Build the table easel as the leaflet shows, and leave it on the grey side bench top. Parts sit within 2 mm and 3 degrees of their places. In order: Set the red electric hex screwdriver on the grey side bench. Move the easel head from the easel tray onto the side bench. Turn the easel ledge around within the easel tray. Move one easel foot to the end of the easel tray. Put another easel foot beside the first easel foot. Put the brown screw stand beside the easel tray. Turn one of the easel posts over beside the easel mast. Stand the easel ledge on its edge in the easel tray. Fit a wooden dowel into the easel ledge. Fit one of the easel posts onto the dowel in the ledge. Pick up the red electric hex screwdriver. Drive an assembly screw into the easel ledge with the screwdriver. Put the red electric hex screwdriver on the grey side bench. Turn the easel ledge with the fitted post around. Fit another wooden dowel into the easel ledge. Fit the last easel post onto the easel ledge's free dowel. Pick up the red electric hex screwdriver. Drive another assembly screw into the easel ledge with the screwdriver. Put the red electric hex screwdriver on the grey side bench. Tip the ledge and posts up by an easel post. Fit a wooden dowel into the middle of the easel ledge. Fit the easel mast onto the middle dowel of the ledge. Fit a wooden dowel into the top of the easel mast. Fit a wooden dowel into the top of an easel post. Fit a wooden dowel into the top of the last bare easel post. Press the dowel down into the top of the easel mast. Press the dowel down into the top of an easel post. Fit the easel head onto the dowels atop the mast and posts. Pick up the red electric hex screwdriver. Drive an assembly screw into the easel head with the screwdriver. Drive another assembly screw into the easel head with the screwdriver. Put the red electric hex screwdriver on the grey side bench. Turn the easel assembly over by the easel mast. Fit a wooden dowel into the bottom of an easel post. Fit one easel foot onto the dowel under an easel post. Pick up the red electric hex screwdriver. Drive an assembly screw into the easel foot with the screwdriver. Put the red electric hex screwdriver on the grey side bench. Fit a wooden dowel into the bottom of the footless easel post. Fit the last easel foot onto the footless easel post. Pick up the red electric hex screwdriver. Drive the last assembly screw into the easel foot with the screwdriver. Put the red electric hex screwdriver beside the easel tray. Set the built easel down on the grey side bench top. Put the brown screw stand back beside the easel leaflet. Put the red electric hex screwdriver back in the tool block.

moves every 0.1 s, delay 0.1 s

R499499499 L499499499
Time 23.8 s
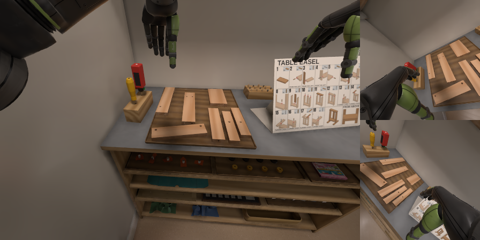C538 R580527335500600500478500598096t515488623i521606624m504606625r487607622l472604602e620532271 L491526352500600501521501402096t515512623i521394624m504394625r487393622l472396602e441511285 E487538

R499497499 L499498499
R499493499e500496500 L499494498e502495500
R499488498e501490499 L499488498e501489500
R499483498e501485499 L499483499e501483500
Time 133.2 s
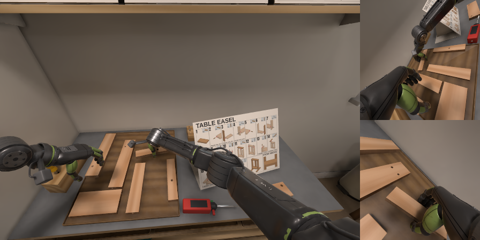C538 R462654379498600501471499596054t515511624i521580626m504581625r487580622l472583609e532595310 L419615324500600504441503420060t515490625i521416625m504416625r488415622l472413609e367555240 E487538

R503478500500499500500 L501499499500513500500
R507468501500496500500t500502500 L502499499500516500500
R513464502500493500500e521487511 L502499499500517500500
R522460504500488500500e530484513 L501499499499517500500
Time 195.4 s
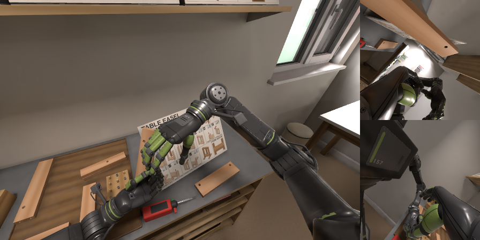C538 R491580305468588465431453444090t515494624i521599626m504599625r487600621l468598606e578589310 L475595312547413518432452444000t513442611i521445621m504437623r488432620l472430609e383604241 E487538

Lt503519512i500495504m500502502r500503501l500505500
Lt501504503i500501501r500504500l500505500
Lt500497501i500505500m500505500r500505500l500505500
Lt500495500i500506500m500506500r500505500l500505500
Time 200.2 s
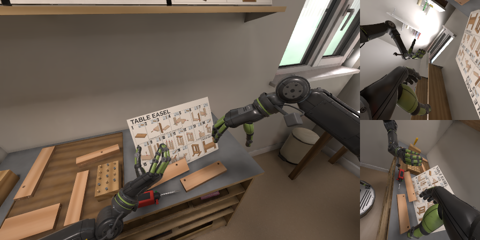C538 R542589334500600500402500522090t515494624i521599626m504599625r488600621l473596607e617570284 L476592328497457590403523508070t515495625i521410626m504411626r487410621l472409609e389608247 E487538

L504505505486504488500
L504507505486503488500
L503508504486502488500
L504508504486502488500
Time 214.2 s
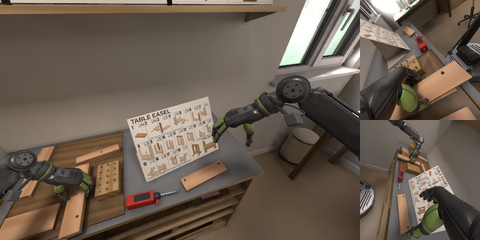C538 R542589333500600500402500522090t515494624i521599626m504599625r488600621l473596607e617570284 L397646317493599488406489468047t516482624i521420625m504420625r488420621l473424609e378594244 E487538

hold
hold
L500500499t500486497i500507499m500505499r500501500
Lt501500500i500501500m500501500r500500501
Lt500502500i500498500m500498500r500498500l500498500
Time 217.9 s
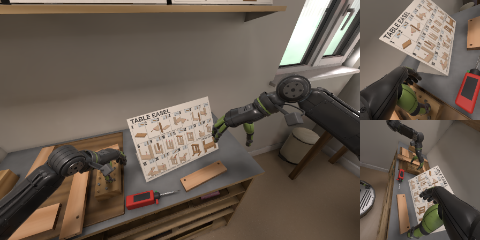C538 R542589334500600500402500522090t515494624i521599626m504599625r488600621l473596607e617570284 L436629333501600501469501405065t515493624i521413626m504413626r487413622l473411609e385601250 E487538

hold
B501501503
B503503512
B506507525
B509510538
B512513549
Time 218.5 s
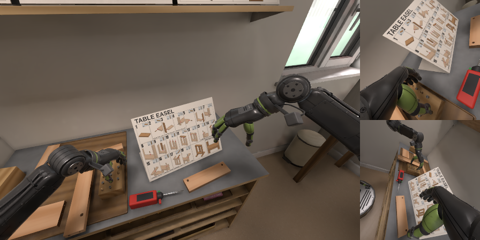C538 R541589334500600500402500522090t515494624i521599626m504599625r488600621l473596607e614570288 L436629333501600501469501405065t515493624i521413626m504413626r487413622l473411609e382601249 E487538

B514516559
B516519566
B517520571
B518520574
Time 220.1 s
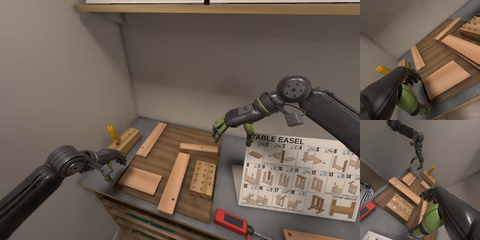C538 R542589333500600500402500522090t515494624i521599626m504599625r488600621l473596607e617570284 L436629333501600501469501405065t515493624i521413626m504413626r487413622l473411609e385601250 E487538

hold
hold
hold
hold
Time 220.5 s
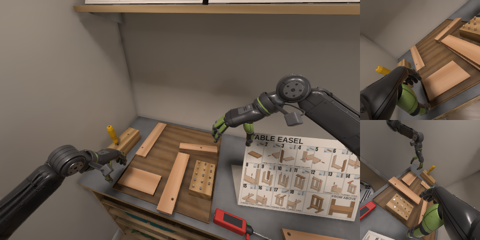C538 R542589334500600500402500522090t515494624i521599626m504599625r488600621l473596607e617570284 L436629333501600501469501405065t515493624i521413626m504413626r487413622l473411609e385601250 E487538

hold
L508504500t500503500i500496500m500496500r500497500l500496499
L517510502t500515500i500485500m500484500r500485500l499488495
L525515504t500516500i500484500m500484500r500485500l500489495
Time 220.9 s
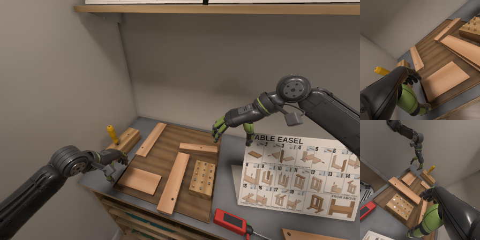C538 R542589334500600500402500522090t515494624i521599626m504599625r488600621l473596607e617570284 L440631334501600501469501405078t515499625i521406626m504407626r487407622l473406607e387603251 E487538

L530518505r500489500l499491496
L531518505
L527516504501501500500
L521512503
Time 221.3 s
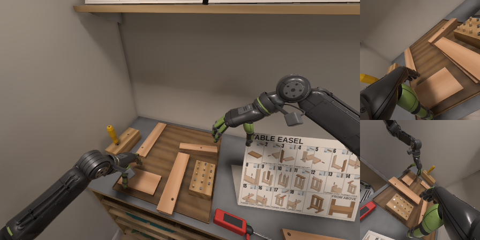C538 R542589333500600500402500522090t515494624i521599626m504599625r488600621l473596607e617570284 L452639336501600501468501405096t515509624i521398625m504397626r487396622l472397603e395608256 E487538

L514508502
L509505500
L505503499
hold
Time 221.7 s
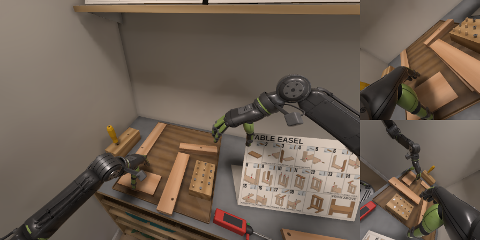C538 R542589333500600500402500522090t515494624i521599626m504599625r488600621l473596607e617570284 L457642337501600501468501405096t515509624i521398625m504397626r487396622l472397603e399611257 E487538

hold
hold
hold
L500499499
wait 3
L497507499t500501500m500499500
L496515499500500499500
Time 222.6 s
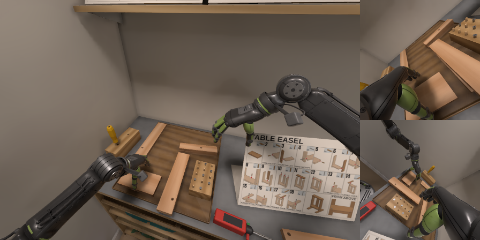C538 R542589333500600500402500522090t515494624i521599626m504599625r488600621l473596607e617570284 L457643337501600501468501405096t515510624i521398625m504396626r487396622l472397603e399611257 E487538

L497519499
L497518499
L499516498
L499513498
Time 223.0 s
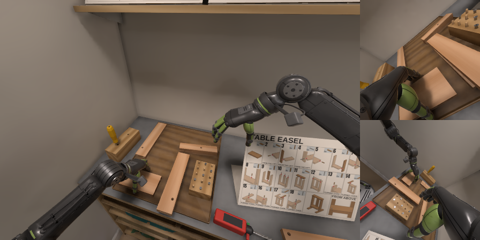C538 R542589333500600500402500522090t515494624i521599626m504599625r488600621l473596607e617570284 L456652337502600501468501405096t515510624i521398625m504396626r487396622l472397603e400613254 E487538

L500508499
L500504499
L499504498
hold
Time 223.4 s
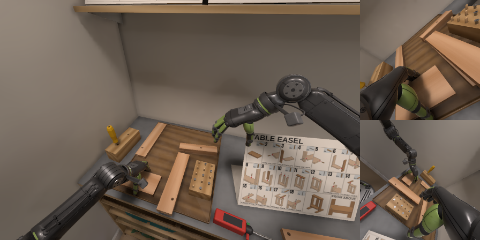C538 R542589334500600500402500522090t515494624i521599626m504599625r488600621l473596607e617570284 L456653337502600501468501405096t515512623i521398625m504396626r487396622l472397603e400614254 E487538

Lt501497501
L499503498t500494502i500503500m500504500r500504500l500502501
Li500503500
Lm500504499r500504500
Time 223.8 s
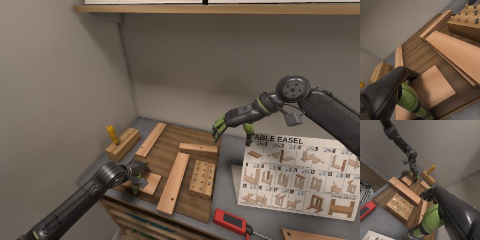C538 R542589334500600500402500522090t515494624i521599626m504599625r488600621l473596607e617570285 L456654337502600500468501405096t515512623i521402627m504399626r487399622l472399604e400614255 E487538

Li500494498m500504499r500504500
Lt500498501m500505500r500504500
Lm500506500r500504500l500497498
Lm500506501r500504500
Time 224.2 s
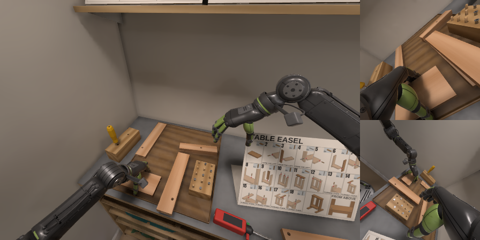C538 R542589334500600500402500522090t515494624i521599626m504599625r488600621l473596607e617570285 L456654337502600500468501405094t514512623i521401626m504405625r487404622l472399604e400614255 E487538

Lm500505501r500504500
Lt501493502i500498499m500501500r500501500
Lt501479504i500505501m500504499
Lt501465504i500512502m500508499l500500501
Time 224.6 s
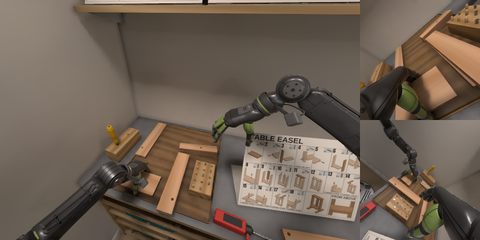C538 R542589334500600500402500522090t515494624i521599626m504599625r488600621l473596607e617570285 L456653337502600500468501405091t514512623i521404627m504407625r487406622l472396602e400614255 E487538

Lt501461504i500512502m500509500
Lt502459503i500512501m500511499r500502500
Lm500512499r500503500l500502501
Lt502461503i500513501l500502501
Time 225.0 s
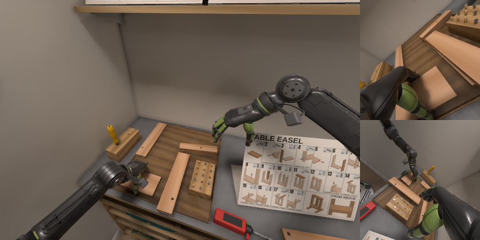C538 R542589334500600500402500522090t515494624i521599626m504599625r488600621l473596607e617570285 L456653337502600500468501405087t514509624i521406627m504408625r487407622l472399604e400614255 E487538

Lr501504500l500503501
Ll500503501
Lm500511499r500504500l500503501
Ll499503501
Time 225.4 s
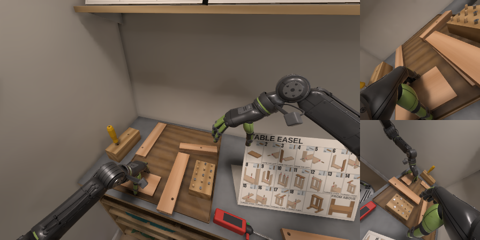C538 R542589334500600500402500522090t515494624i521599626m504599625r488600621l473596607e617570285 L456653337502600501468501405087t514510624i521406628m504409625r488408622l473407608e400614255 E487538

Rt500499500i499501500m500491499r500497500 Ll499502501
Rt500497500i497504499m500470491r499479497l501492503 Li499512501l499499500
Rt500495499i495505498m501453470r501448477l504461498
Rt500495499i495505499m502458458r503447453l507444475
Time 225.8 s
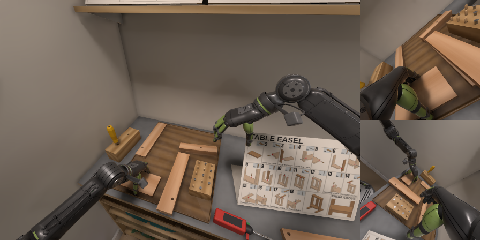C538 R542589334500600500402500522078t515491624i518603625m505565613r487570615l474579611e617570285 L456653337502600501468501405087t514510624i520406628m504409625r487408622l472408608e400614255 E487538

Rm501478465r503470451l504459454
Rr501493471l502486459
Rm501498493r500500491l500500482
Rm501500495r500500498l500501493
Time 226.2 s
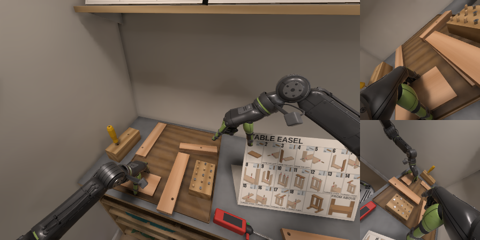C538 R542589334500600500402500522071t515488623i515605624m506543578r490540567l479538563e617570285 L456653337502600501468501405087t514510624i520406627m504409625r487408622l472408608e400614255 E487538

Rm500500497r500500499l500501497
hold
hold
hold
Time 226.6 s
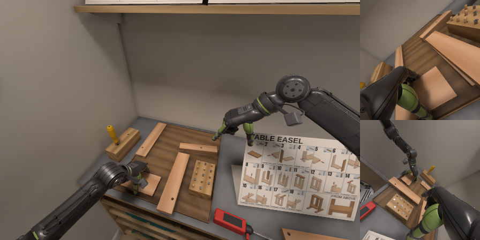C538 R542589334500600500402500522071t515488623i515605624m506543575r490540566l478539560e617570285 L456653337502600501468501405087t514510624i520406627m504409625r487408622l472408608e400614255 E487538

hold
R494506498500499500500t500503501i500497501 L498493499
R489515496500497500500t500511501i500488501 L498482499
R484523493500496500500t500511501i500488501 L499471500502499497500
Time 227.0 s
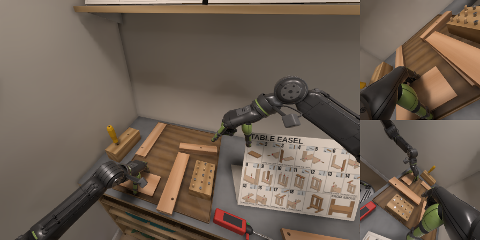C538 R540592333500600500402500520064t515492624i515599626m506543575r490540566l478539560e616571285 L456650337502600501468501405077t515502626i520410628m504411625r487410622l472408608e399613255 E487538

R480528492500495500500t500512500i500489500 L498470500502497495500i500509500r500504500l500501501
R477533491501494500500t500511500i500489500 L497475502503494490500t501487497i501503498m500504499r500504500l500502501
R475537490501494500500t500512500i500489500 L496482504503492485500t502466484i501529491m500523499r500505500l500503501
R475538490500494500500t500513500i500489500 L496488505503492484500t499491498i501506498m499518502r500504500l500505501
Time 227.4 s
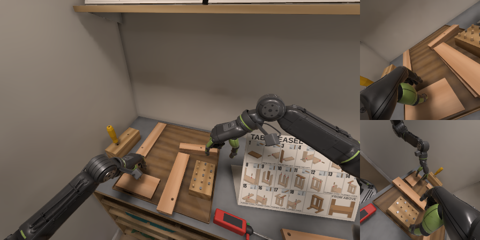C538 R530607330500600500401500511040t515508624i515583626m506543575r490540566l478539560e613578287 L456639339516599505476508403015t517459623i521432627m504427624r487415622l472410609e397612253 E487538

R484523493t500511500i500489500 L497492503502495490500t498504501i500480498m500503501r500505500l500505500
R494507497t500510500i500488500 Lt498512505i500485500m500504500r500505500l500504500
Rt500509500i500487500 Lt499503502i500509499m500506500r500505500l500503500
Rt500509500i500491500 L500499499i500505500m500505500r500505500l500504500
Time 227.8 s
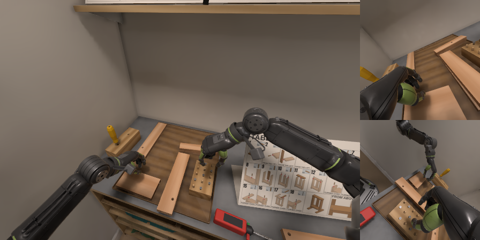C538 R526613328500600500400500508019t515521625i515568626m506543574r490540566l478539560e611581288 L456637340525597507481512402015t515462624i521426626m504438625r487421622l473416609e397613251 E487538

Rt500510500i500493500 Lt500497500i500506500m500505500r500505500l500504500
Rt500508498i501489497m500500499r500500499l501500499 Lt500496500i500507500m500506500r500505500l500503500
Rt500501500i500498500m500501500 Li500507500r500505500l500504500
Rt501510497i502490497m500500499 Li500507500m500506500r500505500
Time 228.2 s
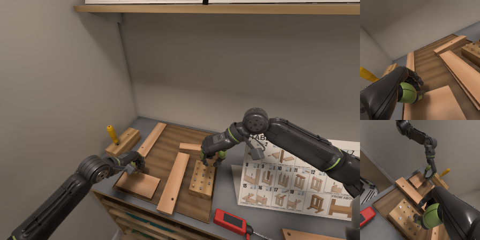C538 R526613328500600500400500508005t515531624i516558624m506544574r490540566l479539560e611581288 L456637340524597507481512402003t515458625i521435626m504445626r487428622l473421609e397613251 E487538

Rt503529488i505473487m500500497r500501498l500500498 L500499498t500510500i500502500m500492500r500509500l500513500
Rt501507498i501494498m500499500r500501500l500500499 L499501496499502503500t500524500i500489500m500479500r500495500l499500500
Rt499493503i498512503m500500502r500500501l500500501 L498503494499504506500t500533500i500476500m500473500r500481500l500485500
Rt500492503i498512503m500500502 L498504494499505508500t500537499i500467499m500465499r500469500l500473496
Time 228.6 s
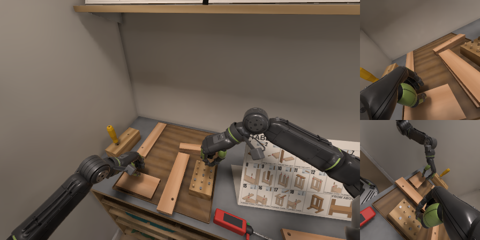C538 R526613328500600500400500509000t515538622i517553623m506543574r490541565l479539559e611581288 L455638339520598506478510403039t515479625i521425626m504427626r487424622l472421610e396612252 E487538

L498504494498505508500t500533498i500472499m500470501r500472500l500478494
L499504493498505508500m500477499r500482499l500488495
Rt500499500 L499504493498505508500i500492498r500491499l500492496
L498503494499505507500
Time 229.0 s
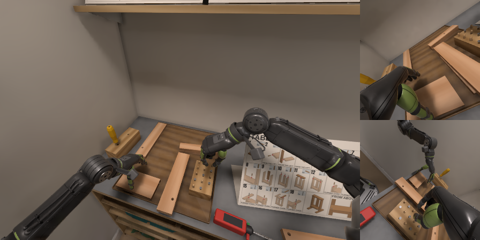C538 R526613328500600500400500509005t515532624i516561625m506543574r490540566l479539560e611581288 L454641336508600502470504405096t515512623i521397625m504394625r487395622l472398604e396611254 E487538

L498503495499504506500
L499502495499503504500
L500501497499502503500
L499500498
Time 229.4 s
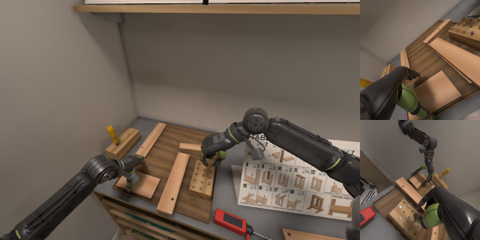C538 R526613328500600500400500509005t515532624i516561625m506543574r490540566l479539560e611581288 L454642334501600500465500406096t515512623i521397625m504393625r487394622l472396602e396610255 E487538

hold
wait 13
L500500499
L500506499
L500513499
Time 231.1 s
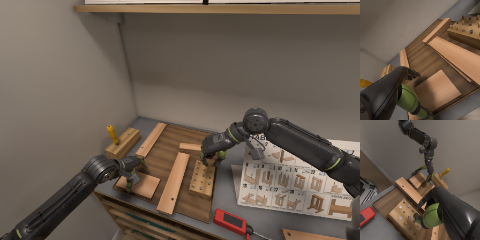C538 R526613328500600500400500509005t515532624i516561625m506543574r490540566l479539560e611581288 L454643334501600500465500406096t515512623i521397625m504393625r487394622l472396602e396610254 E487538

L500516499
L500516499
L500512501
L501507504501499499500
